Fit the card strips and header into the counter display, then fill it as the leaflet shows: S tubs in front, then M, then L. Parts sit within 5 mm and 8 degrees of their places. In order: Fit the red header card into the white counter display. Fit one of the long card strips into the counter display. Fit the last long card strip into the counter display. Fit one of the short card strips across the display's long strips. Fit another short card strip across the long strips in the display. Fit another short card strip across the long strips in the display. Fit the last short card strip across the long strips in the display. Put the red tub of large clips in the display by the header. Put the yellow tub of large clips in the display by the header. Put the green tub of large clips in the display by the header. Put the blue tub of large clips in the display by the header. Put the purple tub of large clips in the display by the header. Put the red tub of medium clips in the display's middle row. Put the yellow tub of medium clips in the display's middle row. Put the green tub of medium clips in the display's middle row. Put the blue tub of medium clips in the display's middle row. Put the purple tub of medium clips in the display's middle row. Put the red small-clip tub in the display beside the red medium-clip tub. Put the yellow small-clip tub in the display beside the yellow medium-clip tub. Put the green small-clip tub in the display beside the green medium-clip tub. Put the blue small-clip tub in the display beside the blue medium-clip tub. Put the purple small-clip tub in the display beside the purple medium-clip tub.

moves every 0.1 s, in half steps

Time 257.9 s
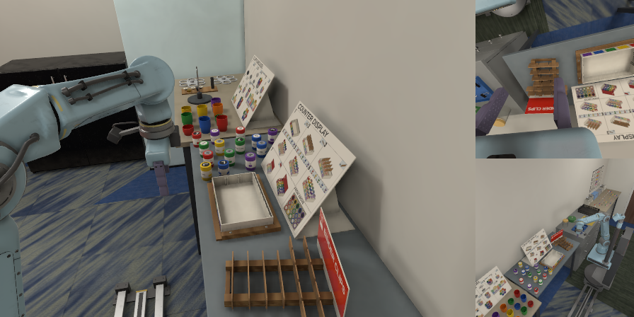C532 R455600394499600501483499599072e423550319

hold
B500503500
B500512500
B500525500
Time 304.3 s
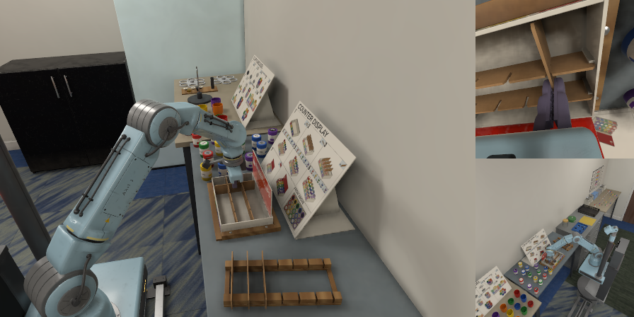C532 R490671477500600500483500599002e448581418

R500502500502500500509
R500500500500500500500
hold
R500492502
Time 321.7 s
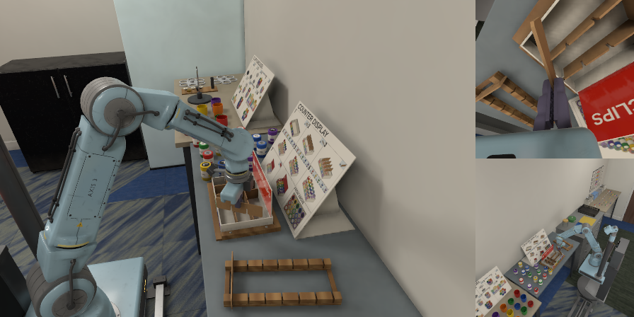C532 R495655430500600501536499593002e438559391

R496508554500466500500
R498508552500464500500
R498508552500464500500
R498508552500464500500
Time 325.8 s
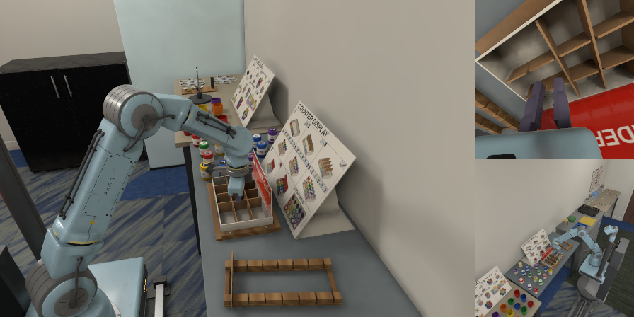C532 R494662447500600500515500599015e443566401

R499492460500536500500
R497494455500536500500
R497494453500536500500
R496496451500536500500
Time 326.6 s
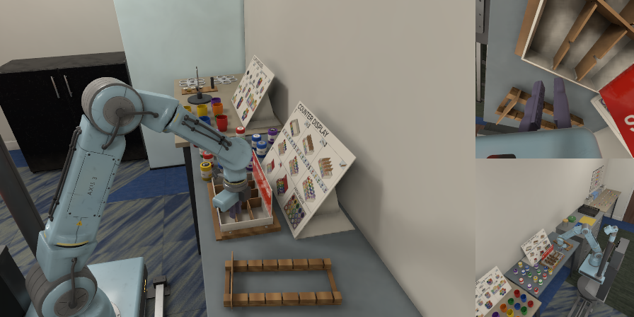C532 R493660426500600501566499575015e437559393

R497500441500536500500
R497500443500538500500
R495500441500536500500
R495502439500536502500
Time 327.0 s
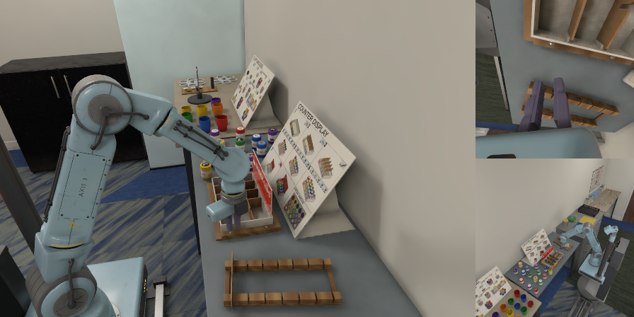C532 R492660415500600501582499557015e434557388

R495500439500538502500
R495502437500538500500
R497502435500536500500
R498502431500536500500
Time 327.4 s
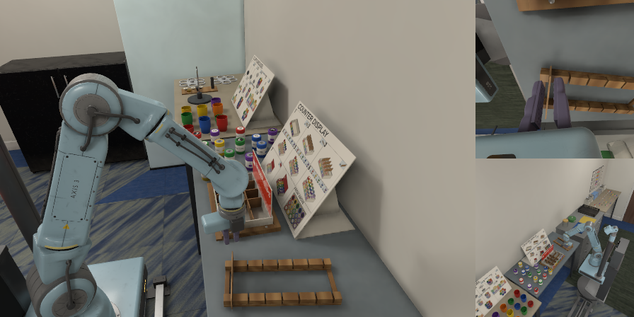C532 R492660399500600501596500529015e433555383

R498504429500536500500
R498506427500536500500
R500506434500530500500
R500506448500522500500
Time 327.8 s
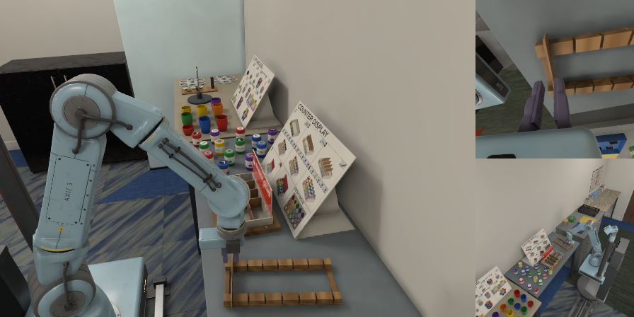C532 R491661384500600501600500503015e433554379

R501504472
R501502490
hold
hold
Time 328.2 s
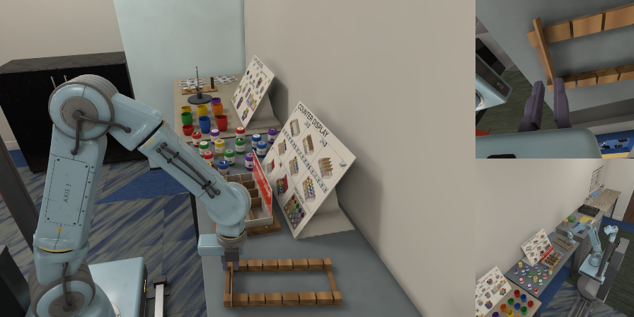C532 R492662380500600501600500499015e433554378

R498516500
R498530498
R498532498500502502500
R496524500
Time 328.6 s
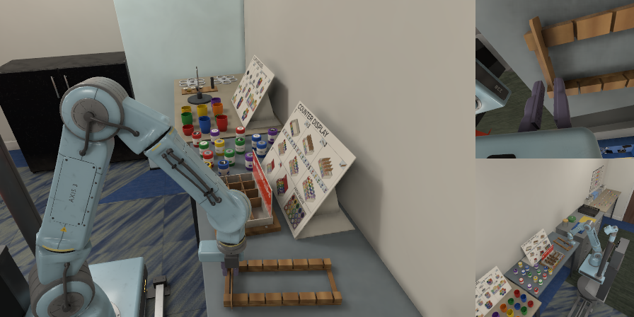C532 R491668380499600501600501498015e437555379

R496520502
R494514499
R496508500
hold
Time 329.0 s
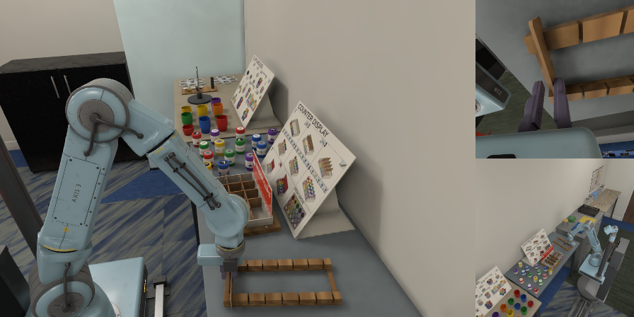C532 R490670380499600501600501498015e438556380

hold
R500500500500500500485
hold
hold
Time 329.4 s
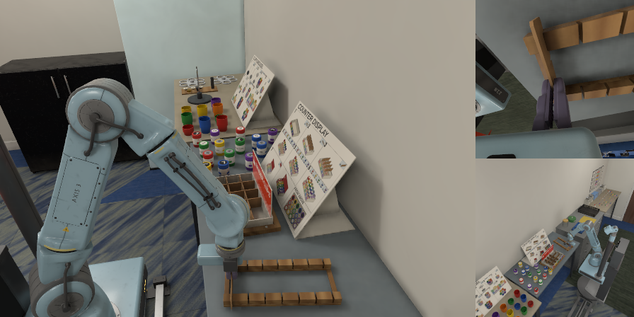C532 R490670380499600501600501498003e438556380

hold
R500498500
R500484500
R500468500
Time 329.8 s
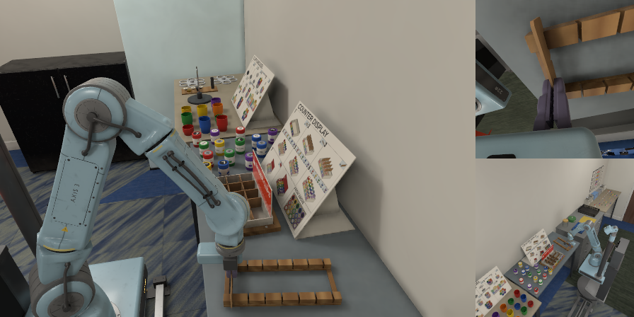C532 R490668380499600501600501498002e437556380

R500450504500496500500
R501442510500492500500
R503446523500482500500
R506460535498470500500
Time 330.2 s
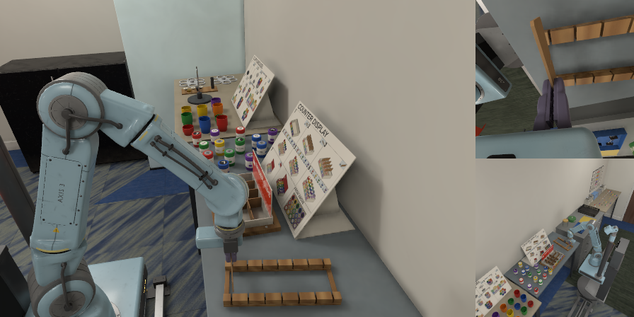C532 R491656383500600501600500508002e430552377

R507478543498464500500
R505494545500464500500
R505502545502464500500
R505502543500464500500
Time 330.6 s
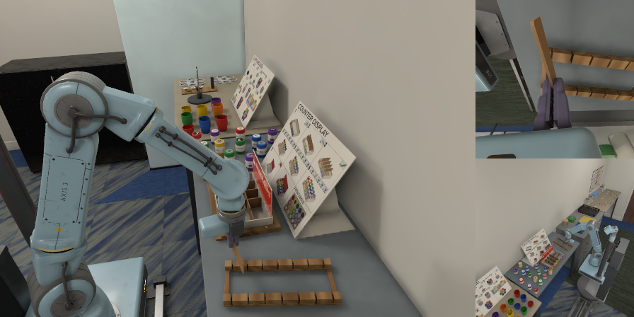C532 R492655392500600500595500532002e430553378

R505502543500464500500
R505502543500464500500
R507502543500464500500
R505504543500464500500
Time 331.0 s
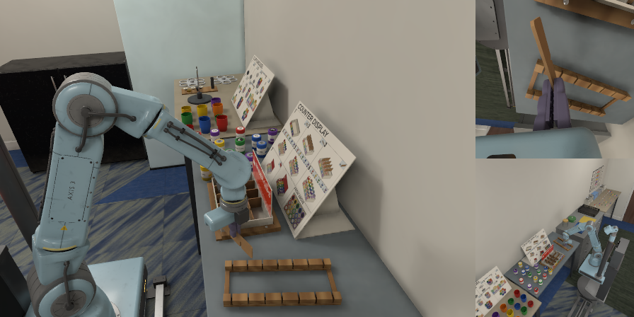C532 R493655402500600500580500560002e432554382

R505502543500464500500
R505502543500464500500
R505502543502464500500
R505502543502464500500
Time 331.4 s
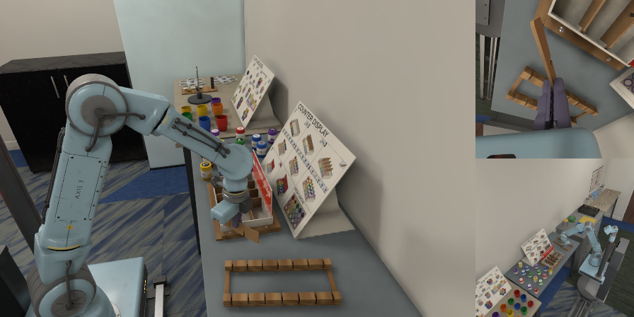C532 R494656412499600501561500579002e434556385

R507502543500464498500
R505502545500464500500
R505502545500464500500
R505502543500464500500
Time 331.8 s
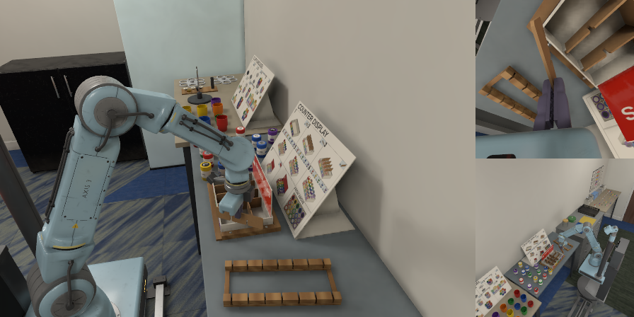C532 R495656422500600500537500593002e437558388

R505502543500464500500
R505502543500464500500
R505502543500464500500
R505504543500464500500
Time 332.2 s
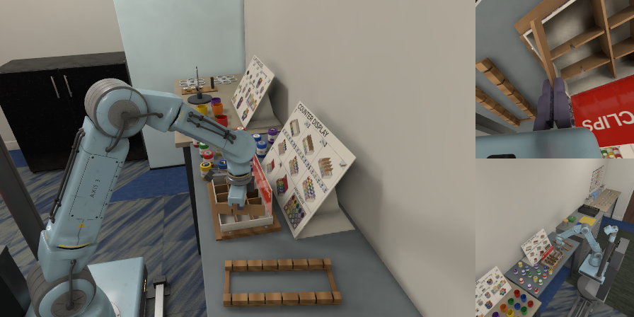C532 R496656431500600500510500599002e440560391

R507504543502464500500
R505506541502466500500
R504510533500472500500
R501512524500480498500
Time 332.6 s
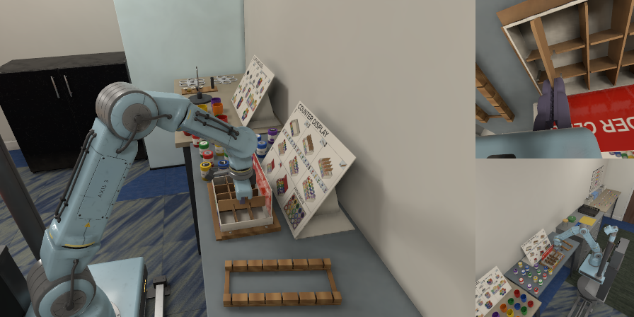C532 R497658438499600501488499599002e443563395

R501510512500490500500
hold
R500500500500500500500
R500500500
hold
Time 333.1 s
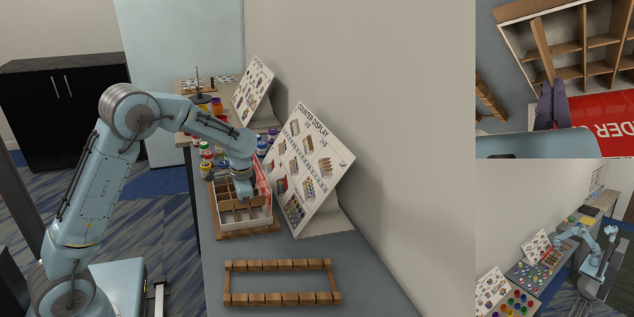C532 R497659440500600501484499599002e444564396

R502508500
R502514500
R500518500
R500518498
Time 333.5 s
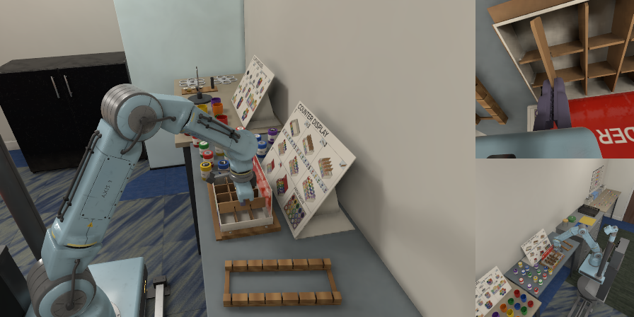C532 R497661440499600501484499599002e445565396

R500522500
R500528500
R500530500
R500528500
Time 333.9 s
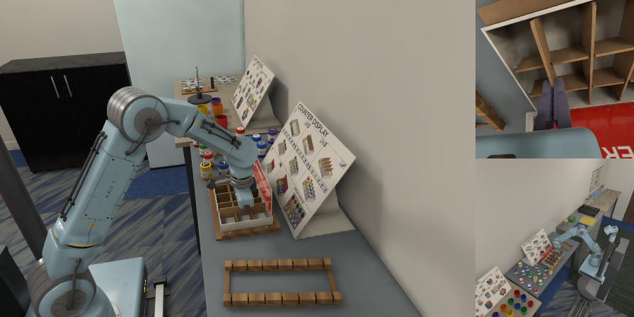C532 R497666440499600501484499599002e447567398

R500522500
R500516500
R500510500
hold
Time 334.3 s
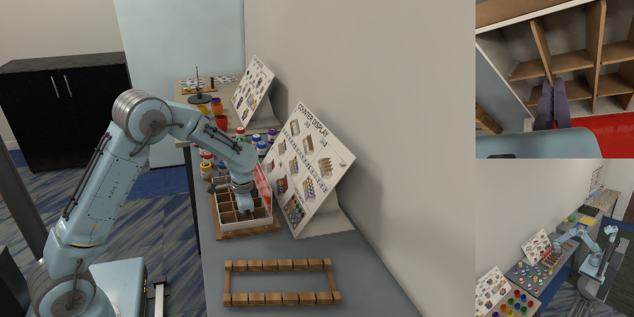C532 R497671440500600501484499599002e449568399

hold
R500500500500498500510
R500500500500498500509
R500500500500500500500
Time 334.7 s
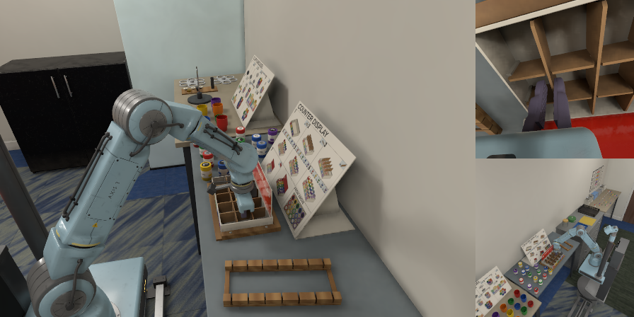C532 R497671440499600501483499599015e449568399

hold
R498498500
R500484502
R500468504500502500500
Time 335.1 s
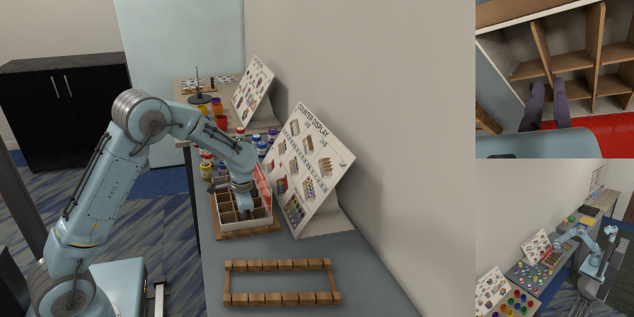C532 R497670440499600501483499599015e448568399

R495464505500512502500
R493468505499524506500
R492474503499532508500
R492478503499534508500
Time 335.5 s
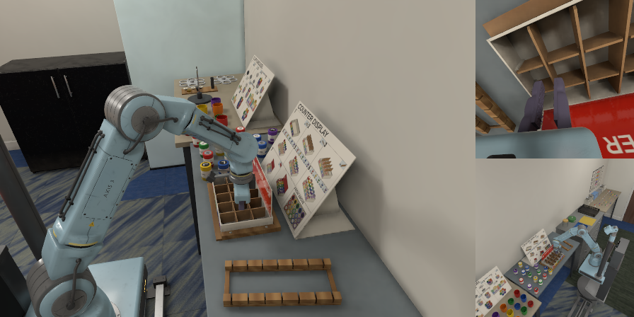C532 R496663441496600500499500600015e445566398

R489480507501534506500
R487482507501534506500
R485480504501534508500
R485482504503534508500
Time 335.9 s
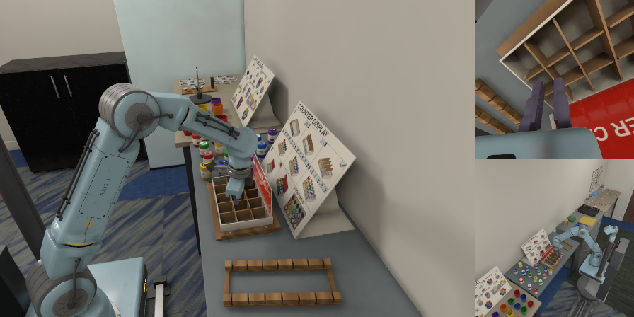C532 R493658442491600503525500597015e443564398

R485484506503534508500
R483482506503534506500
R483482506503534506500
R481484506505536507500
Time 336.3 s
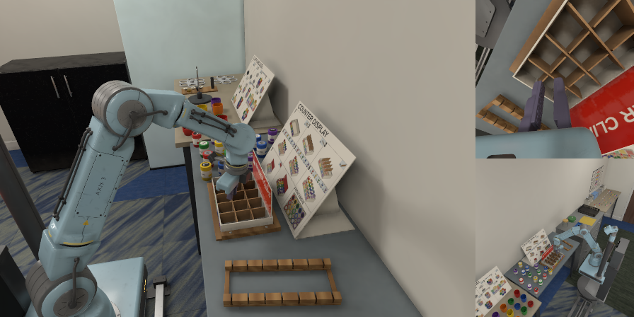C532 R489654443487599508549500587015e440562397

R483488506505534507500
R481488506505534507500
R481490506505534507500
R483492506505534507500
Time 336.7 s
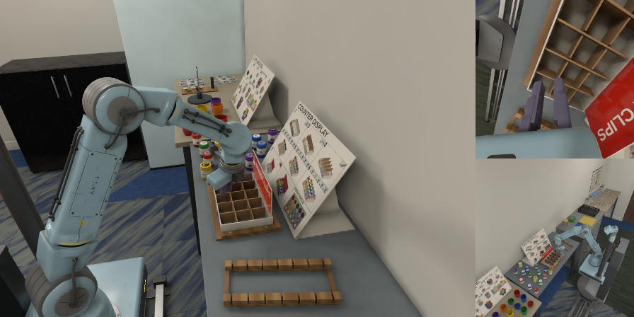C532 R485652445485598515570500571015e437560395

R485496506505534505500
R483500506505532505500
R487502507506526503500
R491502505504518502500
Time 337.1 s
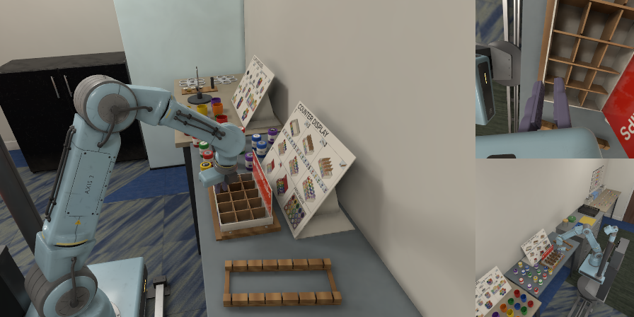C532 R482651446486596523585500553015e434559394

R496502502502510502500
R498500500502504500500
R500500500
hold
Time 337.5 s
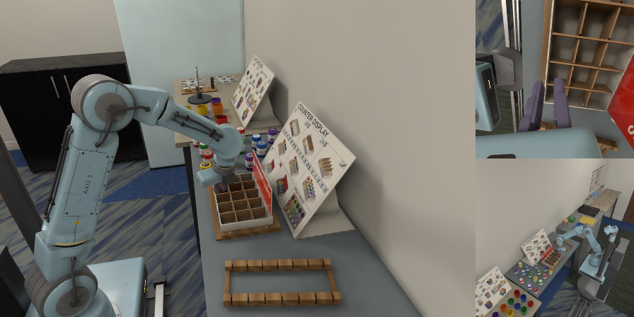C532 R481651446486596525588500548015e433558393

hold
hold
B500502500
B500508500
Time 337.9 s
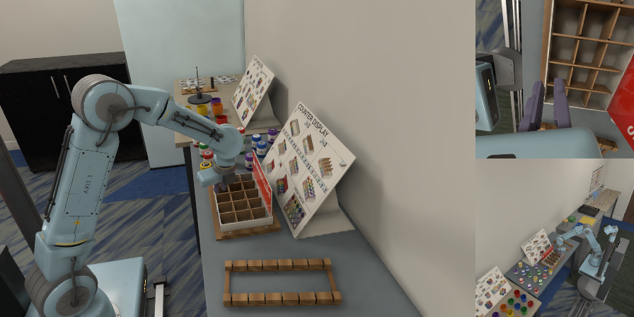C532 R482652447486596525587500549015e433558394

B500516500
B500524500
B500533500
B500540500
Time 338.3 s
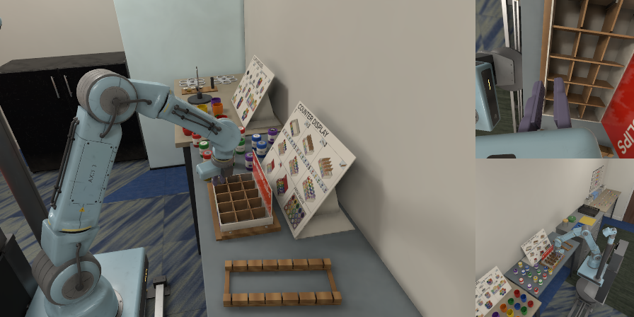C532 R480652458486596525587500549015e432558403

B500547500
B500552500
B499558500
B499562500
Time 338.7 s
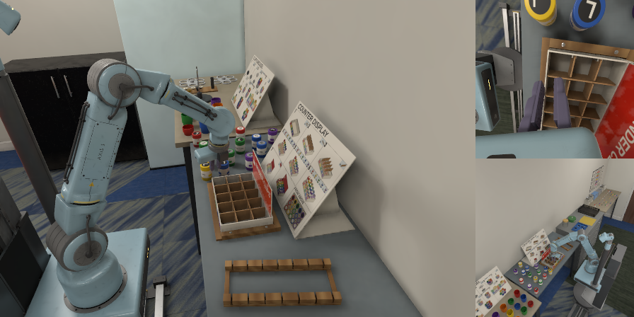C532 R475652482486596525587500549015e428558425

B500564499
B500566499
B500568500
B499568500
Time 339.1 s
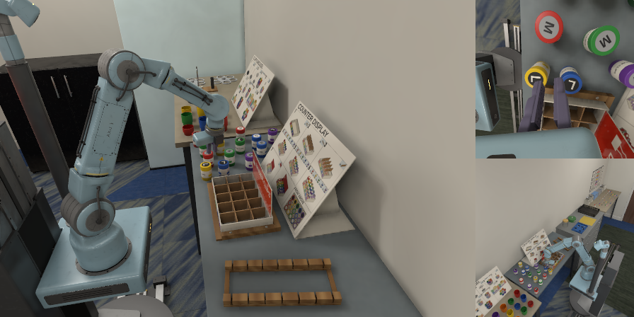C532 R471652511486596525587500549015e423558454

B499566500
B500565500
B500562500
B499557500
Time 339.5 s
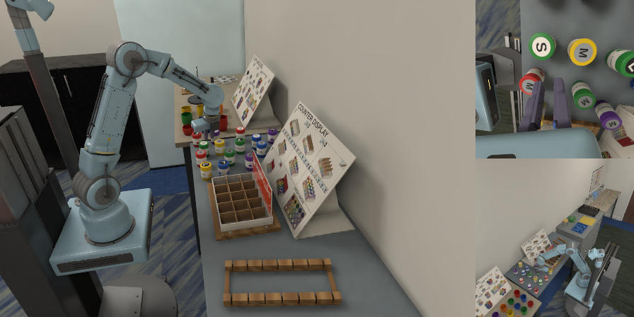C532 R466652538486596525587500548015e418558482

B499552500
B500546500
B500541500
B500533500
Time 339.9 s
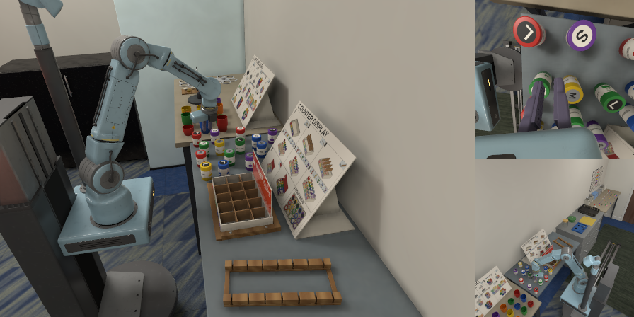C532 R462652557486596525587500548015e414558503

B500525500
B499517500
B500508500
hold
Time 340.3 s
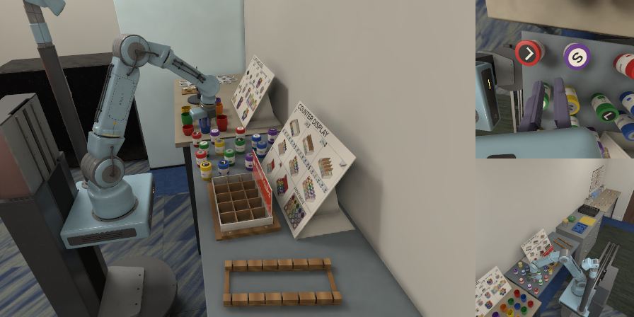C532 R461652564486596525587500548015e413558511

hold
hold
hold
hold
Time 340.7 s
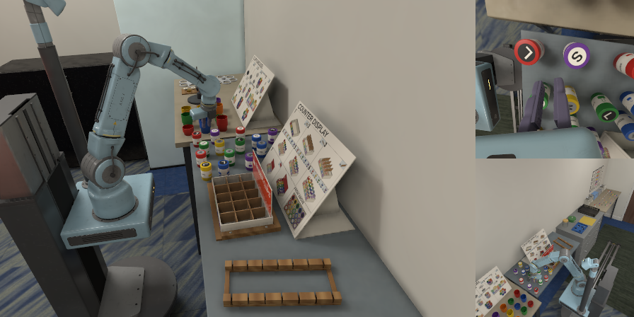C532 R461652563486596525587500548015e413558510

R498500502500502500538
R493498505502508502500
R487498511506514503500
R484504512510522503500
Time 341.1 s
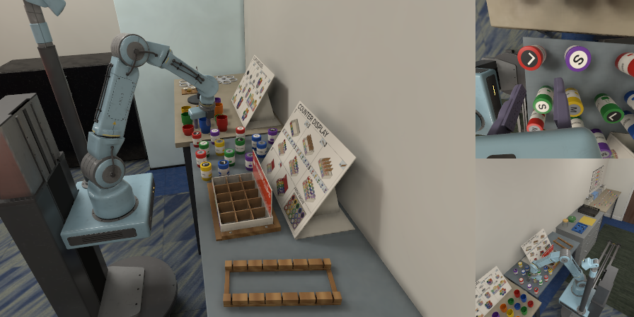C532 R459651565487595528591500542050e412558510

R482514514512526503500
R484518514514528504500
R484520512512528503500
R485520510510524503500
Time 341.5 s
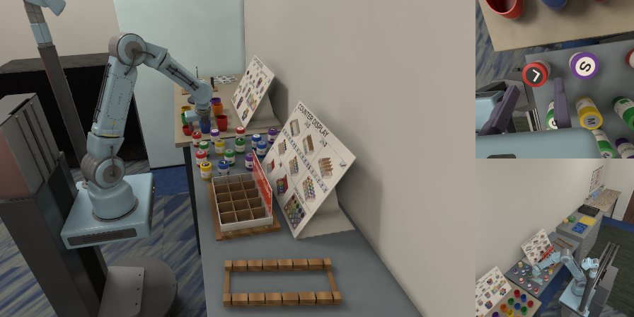C532 R456655567491592538597500524053e410557509

R485518510508516503500
R491510507504508500500
hold
R500500500
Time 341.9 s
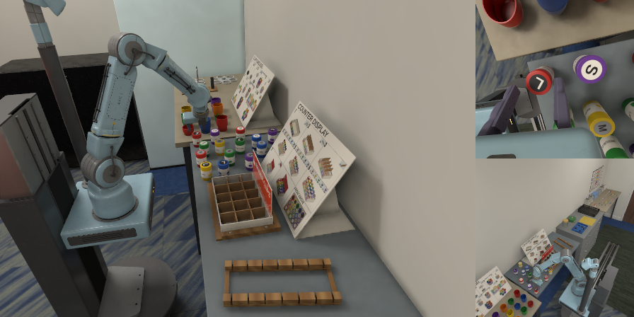C532 R454657569493591542599500516053e410557510

hold
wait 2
R496516496
R493530491
R493532493
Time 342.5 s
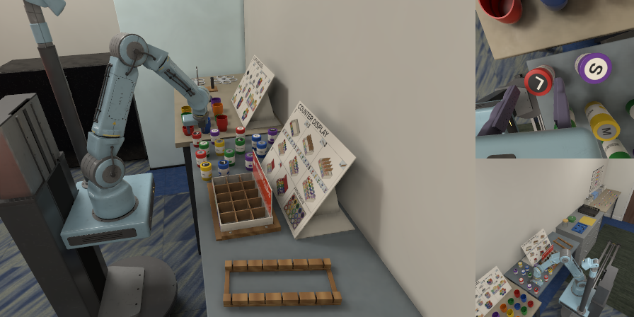C532 R454661568493591542599500516053e411557510

R494530497
R494524499
R494518497
R496510498
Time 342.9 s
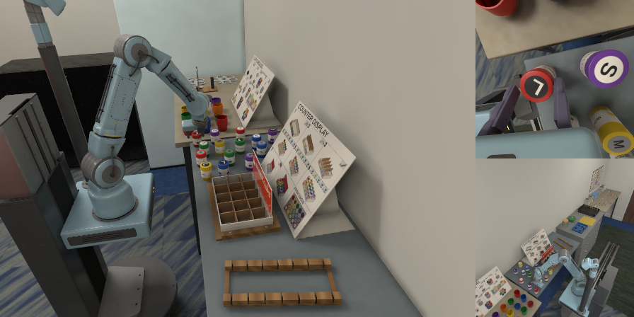C532 R452666567493591542599500516053e414559511

hold
hold
hold
R500498500500500500460
R500498500500500500460
